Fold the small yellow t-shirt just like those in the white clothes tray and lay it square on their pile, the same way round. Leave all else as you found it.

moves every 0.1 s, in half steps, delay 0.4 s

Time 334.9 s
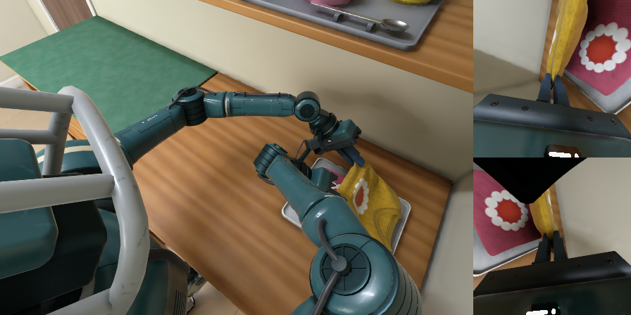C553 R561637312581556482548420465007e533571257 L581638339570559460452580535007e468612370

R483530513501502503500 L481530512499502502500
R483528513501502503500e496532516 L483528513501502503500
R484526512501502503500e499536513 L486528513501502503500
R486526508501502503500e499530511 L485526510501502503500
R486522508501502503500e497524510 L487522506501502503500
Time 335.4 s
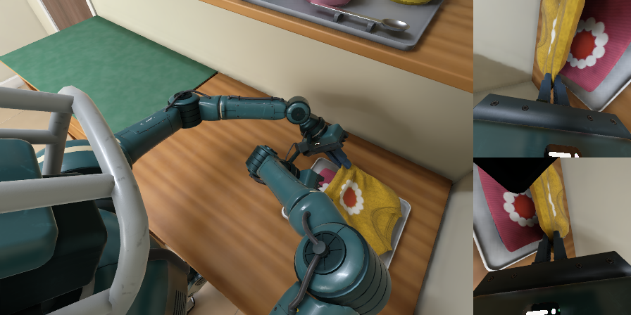C553 R556645315579558480549420465007e530578263 L576646343567561458451579536007e464617372

R490518506 L490518506501502503500
R493514505 L494514506
R495510504 L495510504
R496506502502502501500 L496506502
hold
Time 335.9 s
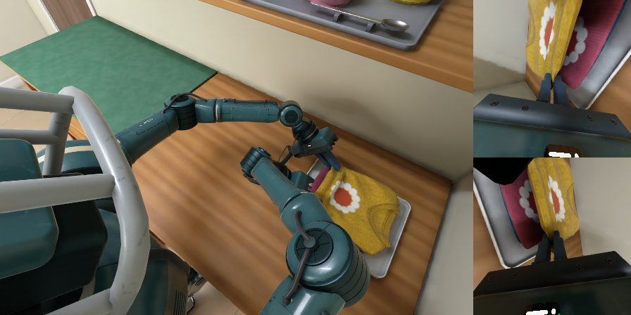C553 R552652318577560478551422464007e529585266 L572653345565563457450578537007e461619373

hold
hold
R499498502500498500511 L500498500499500502511
R499498502499498502516 L499498502499500502516
R499498502
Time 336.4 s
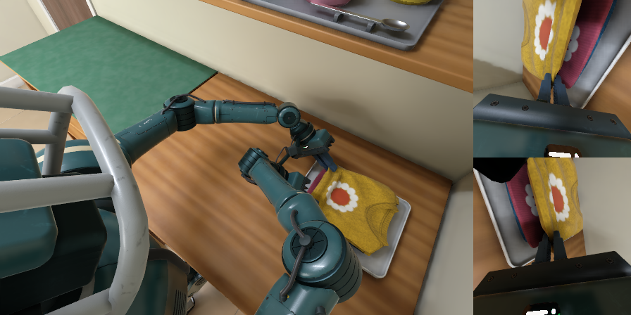C553 R552654319577560478551422463007e529586266 L571655346565563457449578537007e460620373

R499498502500500500505 L497500501500500500520
R496500502 L497500501
R496500502500502500504 L498500503501500498525
hold
R499498502 L497500501502500501500
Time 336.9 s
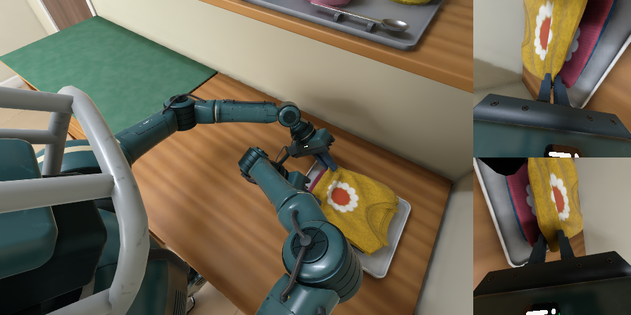C553 R551653319576561479551422463028e529586266 L571654346564563457449578537007e460620373

R495498504 L494498503
R492498507502498501500 L492498507501500503500
R489500507 L491500508501500503500
R491500508503500502500 L492500507503500502500
R491500508 L490500506503500502500
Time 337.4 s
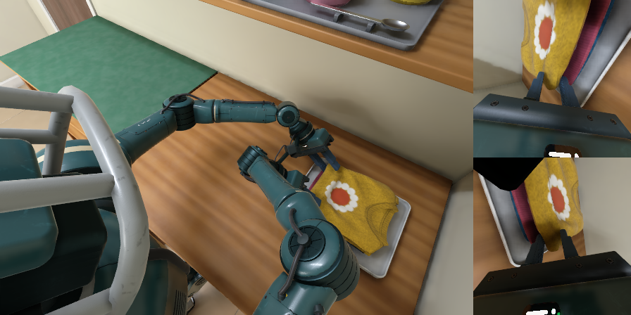C553 R550653320576561478551422463032e528586267 L570654347564563457449577538032e460619374

R489500507502500504500 L489498507
R488500509502498504500 L488500509502498504500
R488500509504498505500 L487500511504498505500
R487498511506498506500 L488500509506500506500
R487498511506500506500 L485498510505500507500e496482507
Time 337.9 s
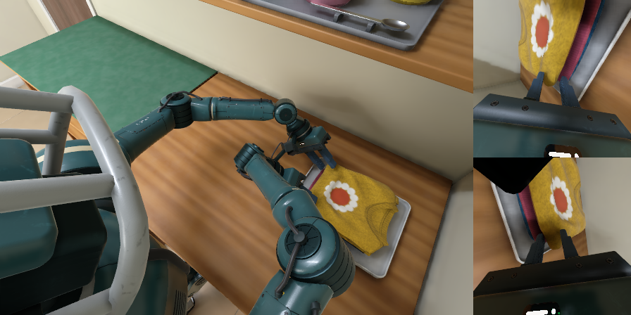C553 R548653322575563480553424462032e527587268 L568654349563565459447576539032e458619375

R485500510506500506500 L485498510505498507500
R485500510506498506500 L487498511506498506500
R487500511504498505500 L487500511504500505500
R488498509504500505500 L487500511504500505500
R485500510506500506500 L485500510506500506500
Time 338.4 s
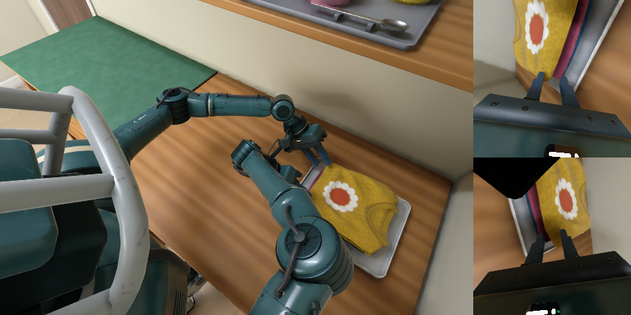C553 R544653325572567483557429458032e527586268 L564654352560571462443571542032e456615377

R486498508506498506506 L486496508506500506506
R490490506505498507500 L490488506506498506500
R492480502507500508508 L492480502507498508508
R493474500507500508500 L491476499508498509500
R493474500507498508504 L492472498507500508503
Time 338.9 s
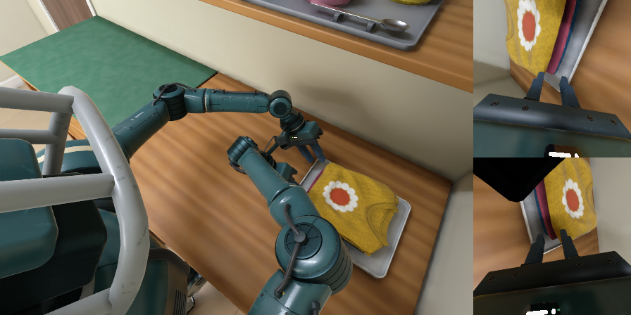C553 R540653327569571488561434456033e527586268 L560653354557575466439566545033e454613378

R493474500507498508500 L493474500507500508500
R491474499508500507500 L494474499507500508503
R498474496508500507500 L496476495508498507500
R502474492506498506505 L500474493506498506500
R506474490506498506500 L503474490506498506500
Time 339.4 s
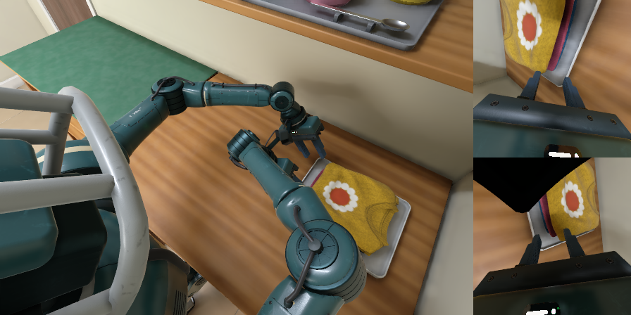C553 R538646328563577493566441453045e530581264 L558647355551581472434558548044e455608378

R505476491504498505500 L505476491504498505505
R505476491504498505500 L503476490504498505500
R503476490504496505505 L502474492504498505500
R504474489506496506500 L503474490506496506500e515474495
R506474490506498506500 L505474491506498506505e514472492
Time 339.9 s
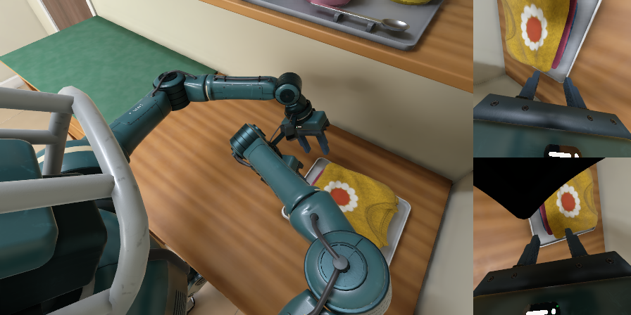C553 R538639326559580499569448450050e534577259 L558640353547585478431552550052e458603377

R506474490504500505500 L505474491504498505500
R505476491504498505505 L502476492504498505500
R505476491504498505500 L502476492506498506500
R505476491504498505500 L502476492504498505500
R503484495502498504500 L503484495502498504500
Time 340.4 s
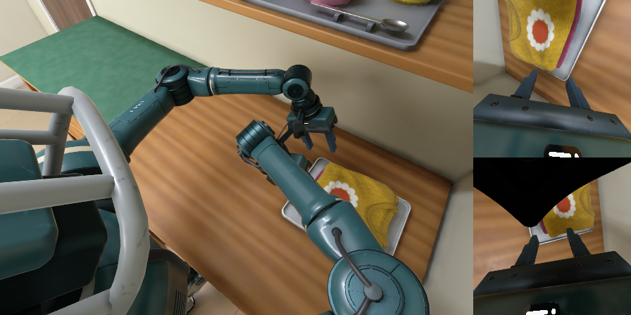C553 R540633323556583504573454450055e538573252 L559634351544588483427546551057e462597375

L501494498502500501503
hold
hold
hold
hold
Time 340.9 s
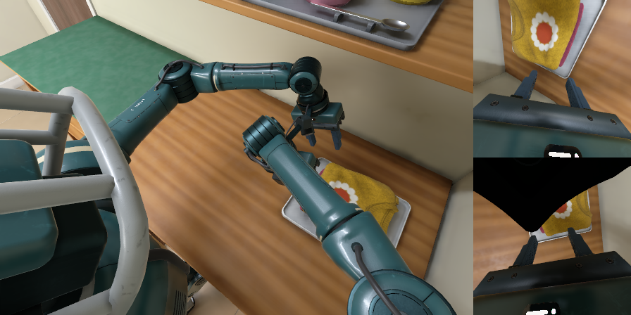C553 R541628321553585507575458450060e540571248 L560629349541590486425542551060e465594373

R495500497 L494500499500498500500
R491500492501498498505 L485498498498496499505
R485498489501496498500 L474498497499496497500
R480496486503494499507 L468496496499496497506
R475496483504492498500 L462496494499496497500
R472496480502490497506 L456494493499494497506
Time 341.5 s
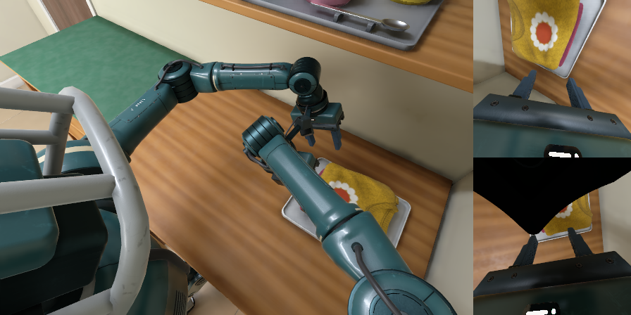C553 R540628321553584508575457450065e540571248 L558629349541590487425542550065e464594374

R469496478502490497500 L448494494498492496500
R466494476504490498507 L446494494498492496508
R464494475504488498500 L441496494498492496500
R462494474502488497508 L438494492500492496507e440496516
R462494474503488495500 L438494492500492496500e442494513
